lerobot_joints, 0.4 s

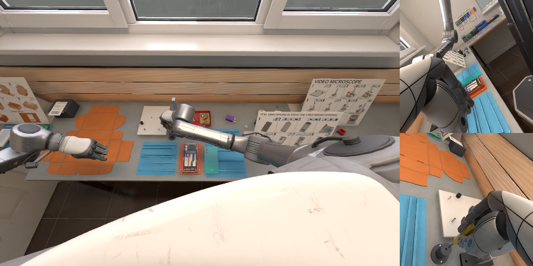R joints 25 17 -51 91 15 -53 23, 601 10 122, 5 6 -100, 79 61 8, 4, tips 17 42 133, 26 62 135, 7 62 134, -11 36 73. L joints 42 73 -79 87 -35 63 60, 452 302 240, -9 -29 -95, 30 91 -30, 0, tips 23 -48 87, 19 -50 134, 6 -47 80, -11 -44 71. Torso joints 918. Base. Head -18 60. Camera 119 -18 837, 47 -16 -87, -31 -95 0
{"right_j1.pos": 25.1, "right_j2.pos": 16.5, "right_j3.pos": -50.8, "right_j4.pos": 90.8, "right_j5.pos": 15.4, "right_j6.pos": -53.3, "right_j7.pos": 22.7, "right_grip.pos": 4, "right_thumb_x.pos": 17.4, "right_thumb_y.pos": 42.5, "right_thumb_z.pos": 132.6, "right_index_x.pos": 25.7, "right_index_y.pos": 62.4, "right_index_z.pos": 134.9, "right_middle_x.pos": 6.9, "right_middle_y.pos": 62.4, "right_middle_z.pos": 134.5, "right_ring_x.pos": -10.5, "right_ring_y.pos": 35.7, "right_ring_z.pos": 72.8, "left_j1.pos": 41.7, "left_j2.pos": 72.9, "left_j3.pos": -78.6, "left_j4.pos": 86.9, "left_j5.pos": -34.9, "left_j6.pos": 63.4, "left_j7.pos": 59.8, "left_grip.pos": 0, "left_thumb_x.pos": 22.5, "left_thumb_y.pos": -47.8, "left_thumb_z.pos": 86.5, "left_index_x.pos": 18.8, "left_index_y.pos": -50.4, "left_index_z.pos": 134.1, "left_middle_x.pos": 6.2, "left_middle_y.pos": -46.7, "left_middle_z.pos": 79.9, "left_ring_x.pos": -10.7, "left_ring_y.pos": -43.5, "left_ring_z.pos": 71.1, "t1.pos": 918.1, "forward.pos": 0.0, "left.pos": 0.0, "turn_left.pos": 0.0, "pan.pos": -18.1, "tilt.pos": 59.9}

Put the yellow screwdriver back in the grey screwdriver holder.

{"right_j1.pos": 24.7, "right_j2.pos": 16.0, "right_j3.pos": -51.0, "right_j4.pos": 88.7, "right_j5.pos": 15.0, "right_j6.pos": -51.4, "right_j7.pos": 22.4, "right_grip.pos": 0, "right_thumb_x.pos": 20.8, "right_thumb_y.pos": 60.6, "right_thumb_z.pos": 125.3, "right_index_x.pos": 23.9, "right_index_y.pos": 52.4, "right_index_z.pos": 131.5, "right_middle_x.pos": 6.4, "right_middle_y.pos": 52.6, "right_middle_z.pos": 129.9, "right_ring_x.pos": -10.5, "right_ring_y.pos": 35.7, "right_ring_z.pos": 72.8, "left_j1.pos": 41.7, "left_j2.pos": 72.9, "left_j3.pos": -78.6, "left_j4.pos": 86.9, "left_j5.pos": -34.9, "left_j6.pos": 63.3, "left_j7.pos": 59.8, "left_grip.pos": 0, "left_thumb_x.pos": 23.0, "left_thumb_y.pos": -47.8, "left_thumb_z.pos": 86.6, "left_index_x.pos": 17.6, "left_index_y.pos": -51.3, "left_index_z.pos": 134.4, "left_middle_x.pos": 6.2, "left_middle_y.pos": -46.7, "left_middle_z.pos": 79.8, "left_ring_x.pos": -10.6, "left_ring_y.pos": -43.5, "left_ring_z.pos": 71.0, "t1.pos": 918.2, "forward.pos": 0.0, "left.pos": 0.0, "turn_left.pos": 0.0, "pan.pos": -17.9, "tilt.pos": 59.9}
